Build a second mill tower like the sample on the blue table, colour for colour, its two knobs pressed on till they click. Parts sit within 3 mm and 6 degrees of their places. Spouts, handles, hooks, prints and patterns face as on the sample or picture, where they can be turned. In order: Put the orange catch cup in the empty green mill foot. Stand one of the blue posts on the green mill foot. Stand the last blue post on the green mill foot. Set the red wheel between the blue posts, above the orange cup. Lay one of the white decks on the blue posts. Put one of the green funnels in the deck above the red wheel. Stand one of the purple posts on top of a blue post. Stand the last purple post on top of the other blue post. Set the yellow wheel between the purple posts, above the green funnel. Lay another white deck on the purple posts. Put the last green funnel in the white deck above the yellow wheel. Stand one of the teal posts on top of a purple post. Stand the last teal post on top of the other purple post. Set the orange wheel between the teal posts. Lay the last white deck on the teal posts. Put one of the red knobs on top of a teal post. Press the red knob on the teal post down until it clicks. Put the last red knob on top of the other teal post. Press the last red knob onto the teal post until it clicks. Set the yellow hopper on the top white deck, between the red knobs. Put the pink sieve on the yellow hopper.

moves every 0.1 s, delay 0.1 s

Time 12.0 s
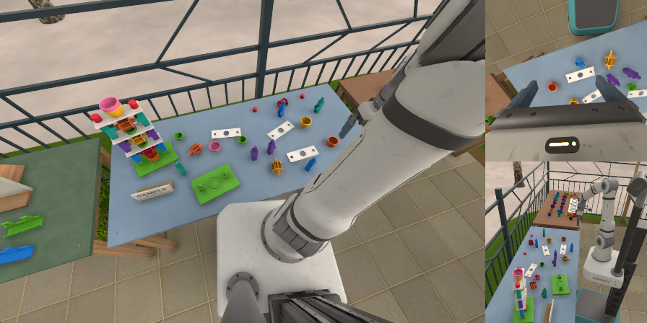C562 R599628342501600501400501492110e549517282

hold
B497500500
B491500500
B482500500
B472500500
B464500500
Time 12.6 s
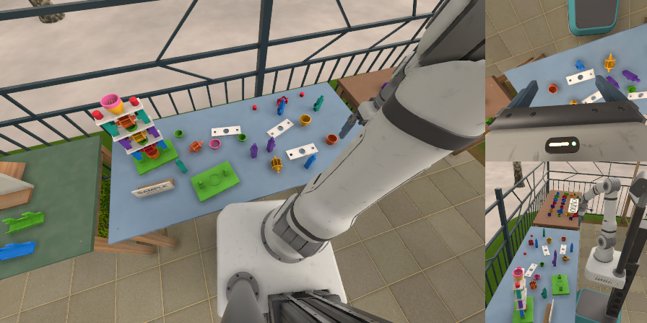C562 R599628341501600500400501492110e549517283

B457500500
B451500500
B447500499
B445500499
B445500499
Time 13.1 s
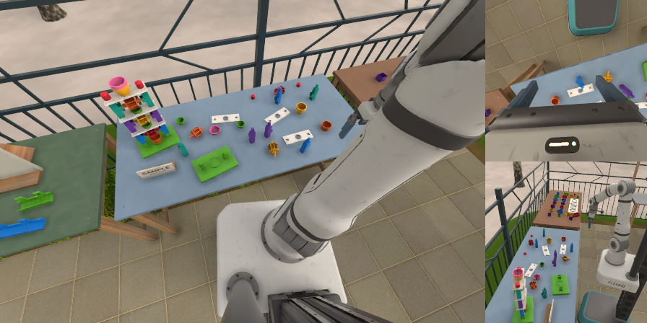C562 R599628342501600501400501492110e549517285

B446500499
B449500499
B454500499
B461500499
B469500499
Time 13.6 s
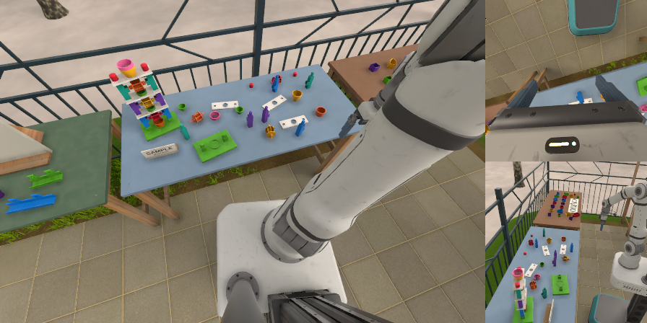C562 R599628342501600501400501492110e549517285

B477500499
B487500499
B495500496
B500500487
B501500471
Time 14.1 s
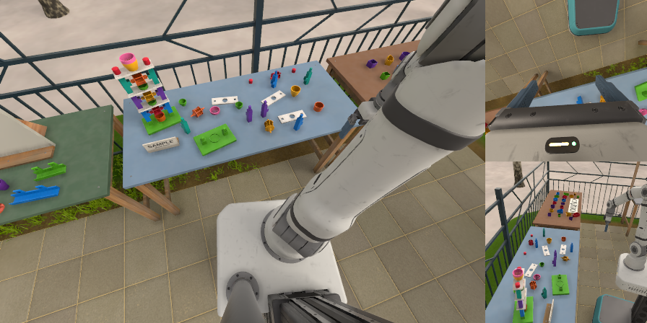C562 R599628342501600501400501492110e549517282

R501500499 B500500453
B500500436
R501500499 B500500420
B501500408
B501500399
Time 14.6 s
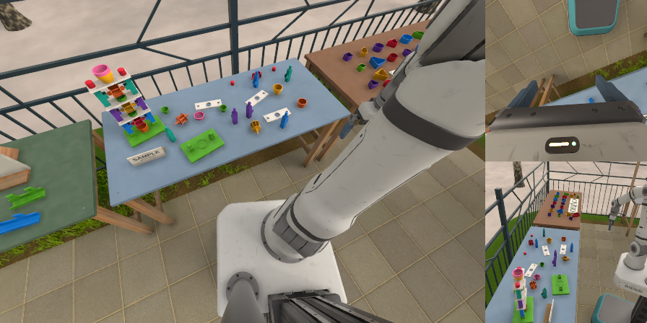C562 R599628341501600501400501492110e548518282

B501499396
R501500500 B501499397
B501498400
B501498410
B499498422
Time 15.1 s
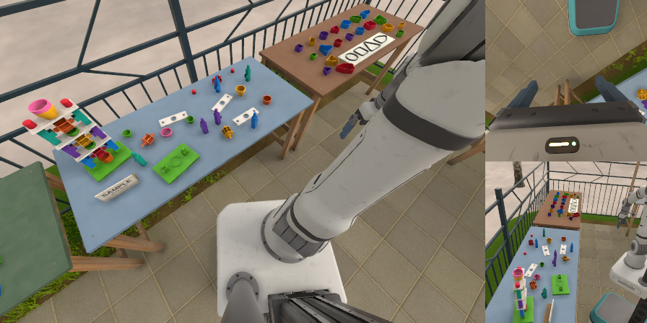C562 R599628341500600501400501492110e548517282

B499498440
R499500500 B500496460
B502496476
R498500501 B509497486
B519496492
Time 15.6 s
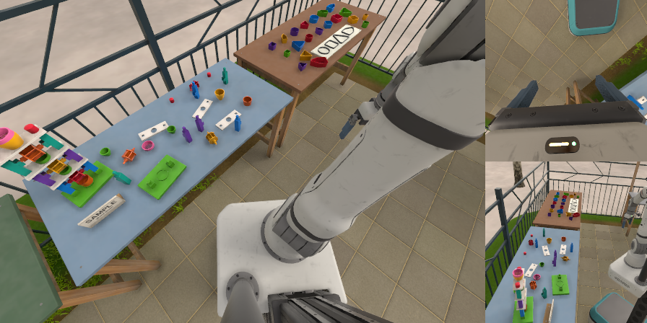C562 R599628342500600501400501492110e549518282

B528497501
B535499509
B541500513
B547500513
R500500501 B551501513
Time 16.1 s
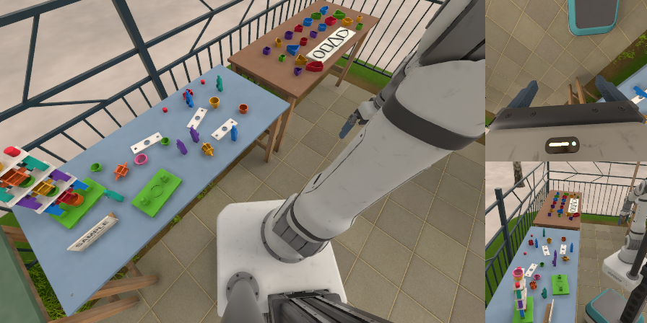C562 R599628342501600501400501492110e549517280

B553501513
B553502513
B551502514
B548503514
B543503513
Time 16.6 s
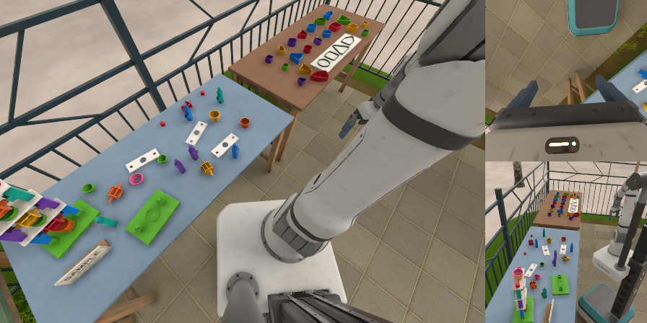C562 R599628341501600500400501492110e549517279

B537503510
B529504508
B520504506
B510504503
B503505504
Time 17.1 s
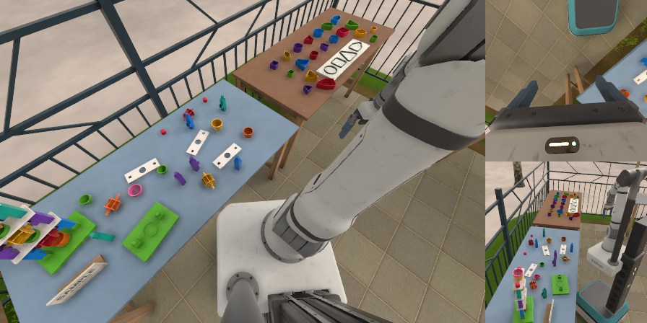C562 R599628341501600500400501492110e549517281

B500505512
B500505526
B500505541
R499500501 B500505557
B500505571
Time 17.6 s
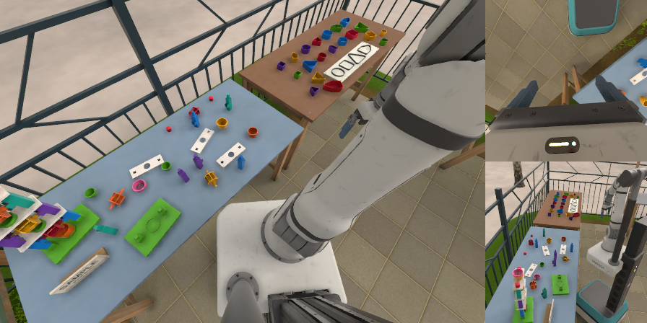C562 R599628342501600501400501492110e549517282

R499500500 B500505584
B500505594
B499505603
R500500500 B500507609
B500507611
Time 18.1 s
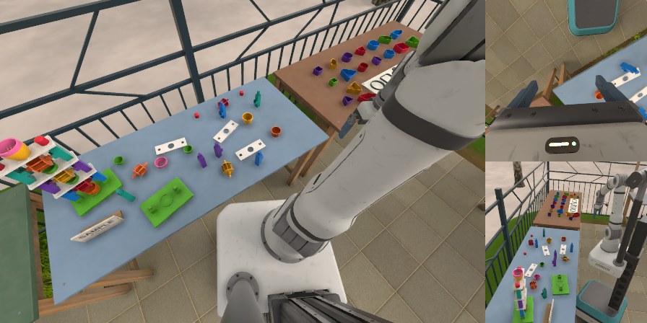C562 R598628342500600501400500492110e549518282

R499500501500499500500 B498505611
B498507607
B499510599
B497507589
R504500497 B496508580
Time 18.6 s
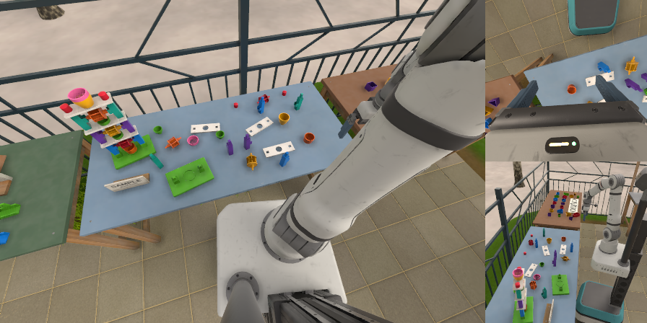C562 R599628341501600500400501491110e551517281

B497512565
B496510551
R503500498500501500500 B496510540
hold
hold
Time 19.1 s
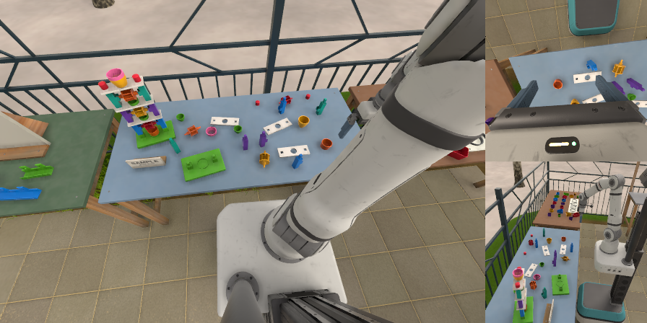C562 R598628342501600501400501491110e548518283

R501500499
hold
hold
hold
hold
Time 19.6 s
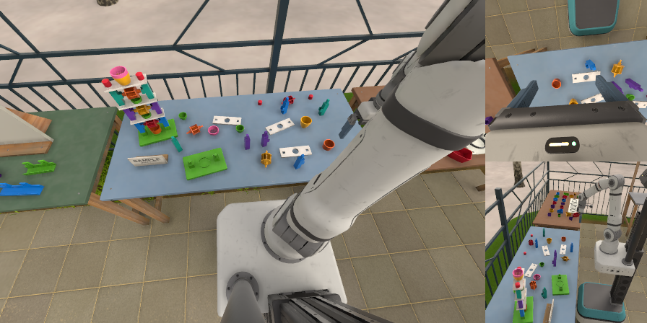C562 R599628342501600500400501492110e549517282

hold
B500500500
R500502500
R500508500e500508500
R500516500e500517500
R500523500e500522500
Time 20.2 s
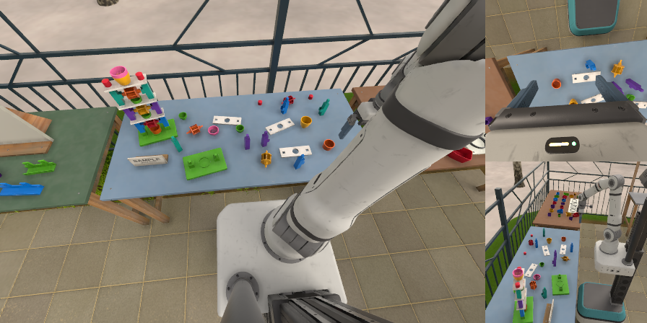C562 R599628342501600501400501492110e549518282

R500527500e502523502
R500527500e502522502
R500522500e501522501
R500519500e499521499
R500520500e500521499
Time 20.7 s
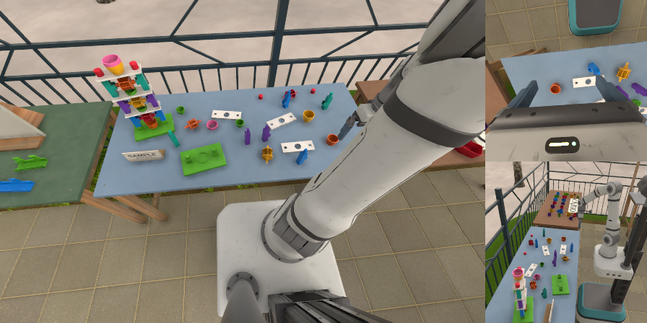C562 R598630342501600500400501492110e550518283

R500520500e500521500
R500520500e500521500
R500517500e499521498
R500511500e497517497
R500504500
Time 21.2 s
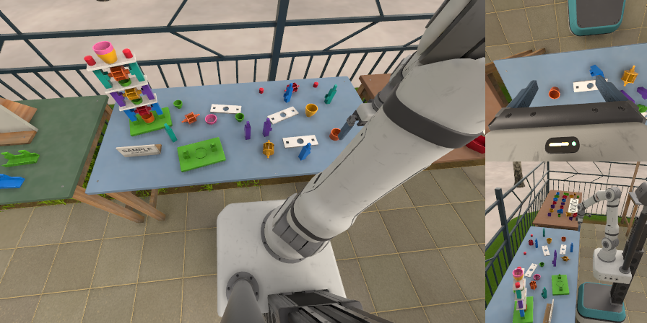C562 R599629342501600500400501492110e549518283

hold
hold
hold
hold
R502505506500500500462
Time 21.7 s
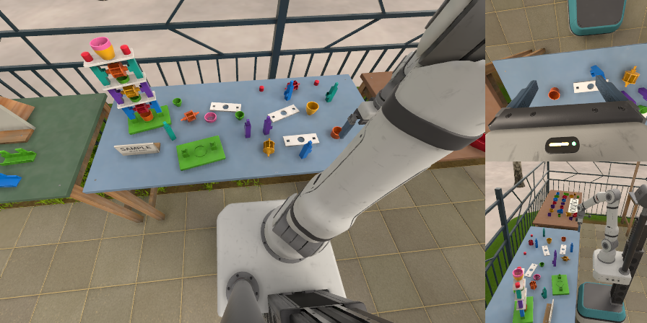C562 R599628342501600500400501492110e549517282

R505510513500501500500
R509516523500503500500
R511521531500504500500
R513526537500505500500
R514528541500506500500
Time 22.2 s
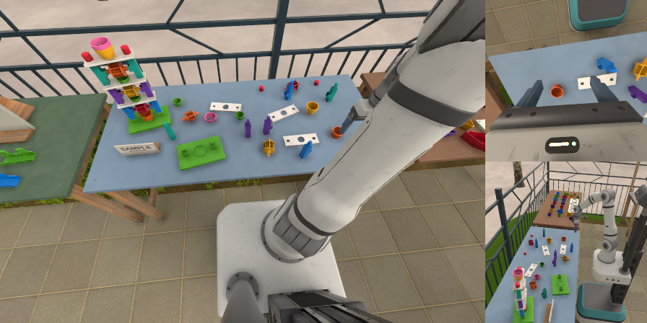C562 R602635352500600500400500496085e555520291

R515529541501506500500
R515530541501506500500
R515531540501507500500
R514532538500507500500
R511532531500505500500
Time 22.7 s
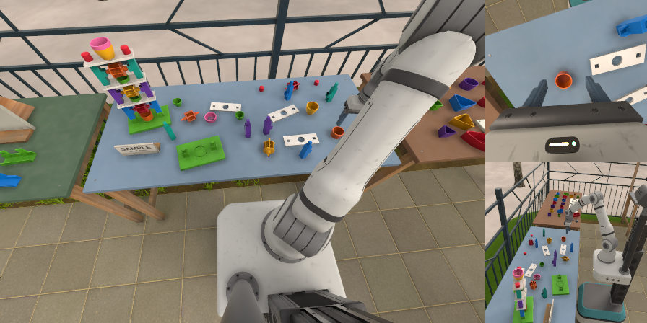C562 R610651374500600500400500508072e568532312

R508530523501503499500
R504523513501502499500
R502515506
R501507501
hold
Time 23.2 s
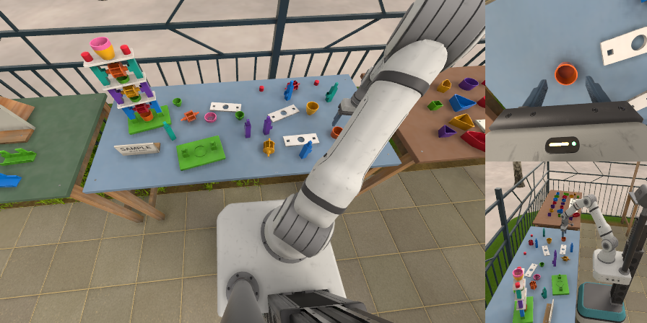C562 R613663382501600500401501512072e574542324

R500500500
hold
R500501500
R500506500
R500514500
R500523501500500501500
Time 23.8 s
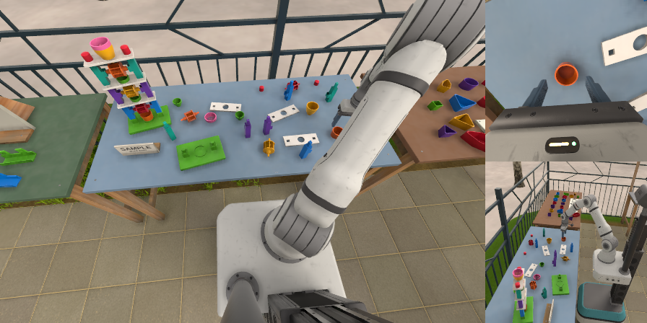C562 R613665382501600501401501512072e575543325

R500527501
R500524501
R500518500
R500510500
hold
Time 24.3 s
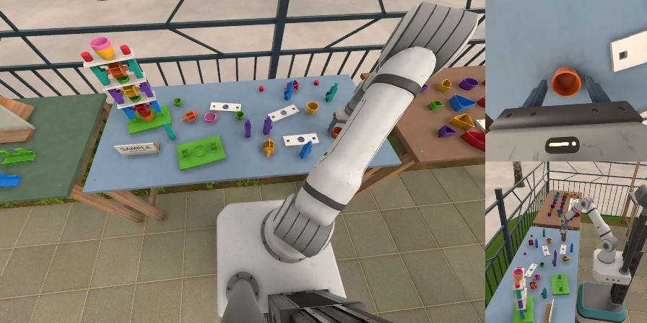C562 R613676383500600501401500512072e578549330

R500500500
hold
R500500500500500500475
hold
hold
hold
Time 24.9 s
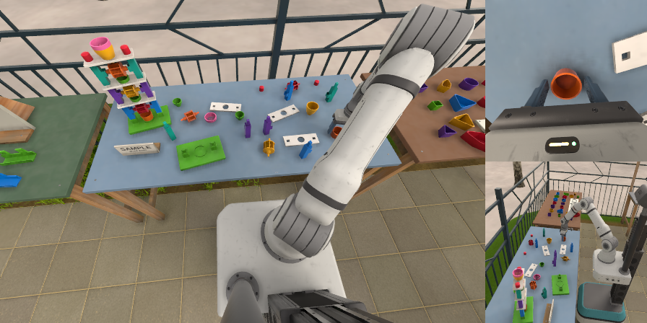C562 R613677383500600501401500512062e578550330

hold
hold
R500498500
R500491500500500500494
R498483499
R488474497
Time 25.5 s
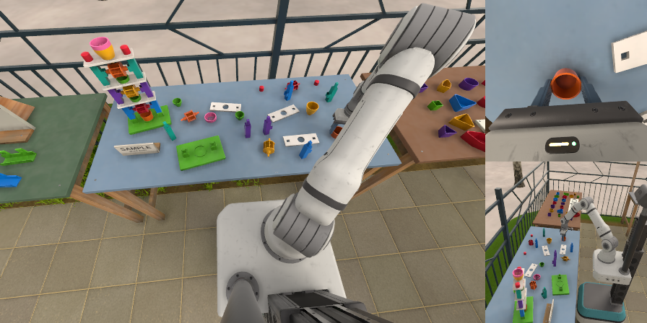C562 R613676383500600501401500512051e578549330

R476469496
R463470494
R455476492500500500500
R449483491
R448486491
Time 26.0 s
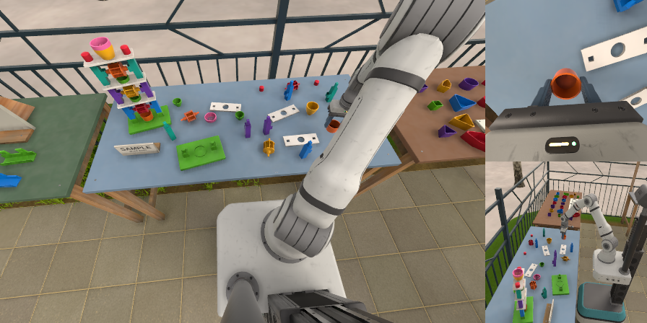C562 R599662380500600501401500512051e567538322

R447489491
R447491491
R446493491
R446494491
R446494491
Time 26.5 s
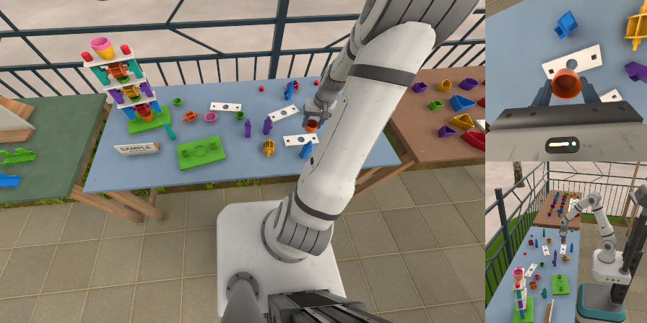C562 R571657375501600501401500512051e552529315

R446495491
R446495491
R446495492
R447496491
R446496491
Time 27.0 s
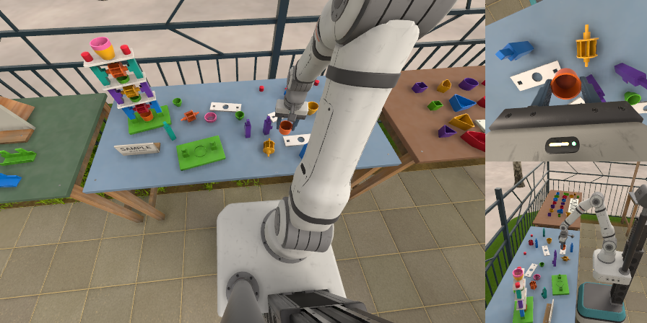C562 R543654370500600501401500512051e539525310

R446496491
R446496492
R446497492
R446497491
R445497491
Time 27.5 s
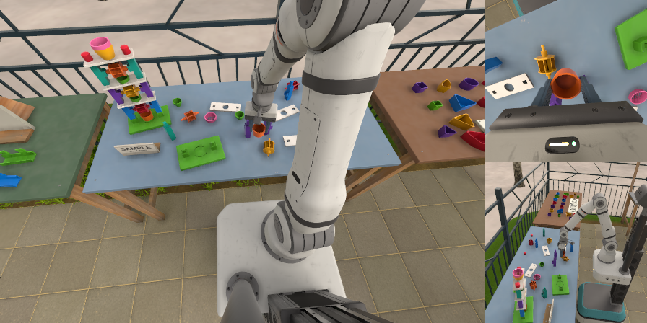C562 R514652365500600501401500512051e528523305

R445497492
R445499492
R446500492
R446501492
R446503492
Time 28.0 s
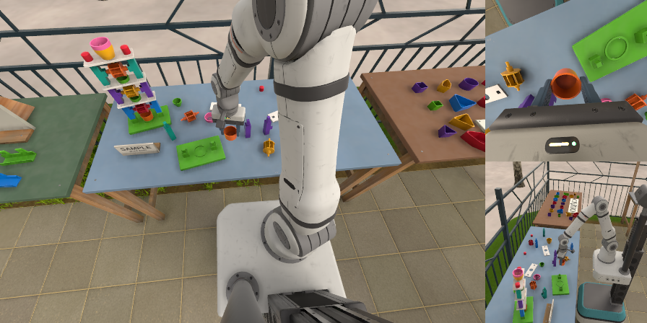C562 R486651360500600501401500512051e517525304

R446507492500500500500
R448511492
R455517493
R466522495
R480521497
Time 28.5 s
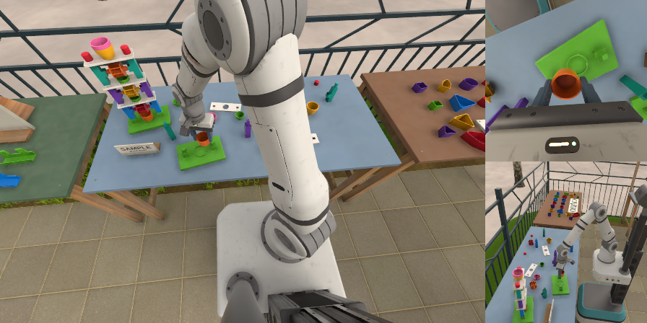C562 R459656356500600501401500512051e502530307

R492516499
R498507500
hold
R500500500
hold
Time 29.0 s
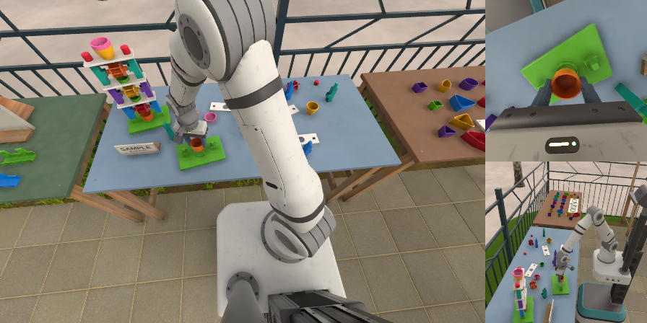C562 R454663355500600501401500512051e496534310

R500501500
R500507501
R499514502
R499518502
R500518501
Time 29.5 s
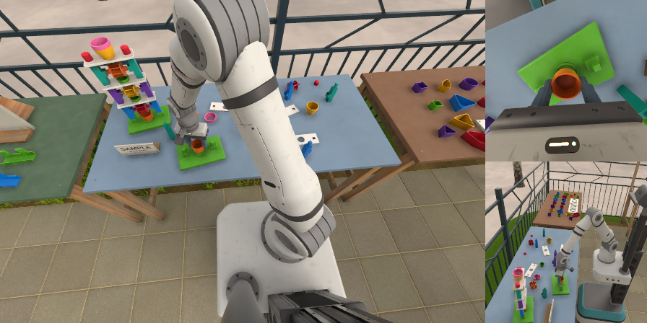C562 R454667355500600501401500512051e495536311

R500515501
R500512500
R500506500
hold
hold
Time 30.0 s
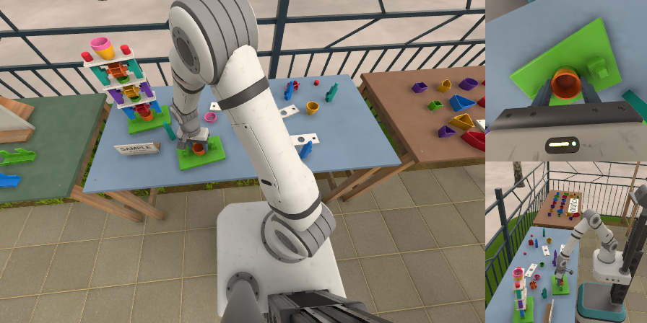C562 R453673356500600501401500512051e492540315

R500500500500500500515
hold
hold
hold
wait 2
R500495500
